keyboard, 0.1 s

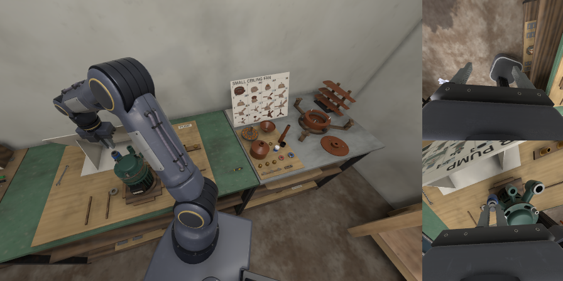R -429 532 393, 0 100 0, 100 0 2, 13. L -544 467 -356, 1 100 1, -3 -1 100, 92. Base. Head -76 52. Camera 792, 0 78 62, 100 0 0

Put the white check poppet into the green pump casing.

R> x13
